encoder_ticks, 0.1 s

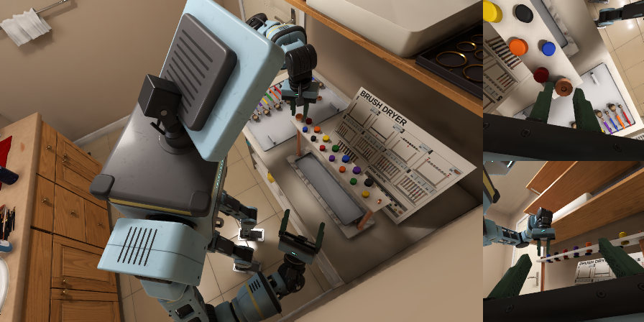R joints 19 29 -35 103 -9 58 -142, 356 -75 196, 18 71 68, 93 -35 13, 99. L joints 126 67 -90 131 107 -98 143, 338 285 286, 0 1 -100, -98 22 1, 30. Torso joints 475. Base. Camera 339 -307 906, -24 51 -82, 97 14 -20
2259,2375,1647,3225,1948,2704,432,99,3476,2812,1023,3541,3261,930,3671,30,475,0,0,2048

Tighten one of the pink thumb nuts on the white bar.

2259,2375,1647,3225,1948,2704,432,100,3476,2812,1023,3542,3260,930,3671,30,475,0,0,2048
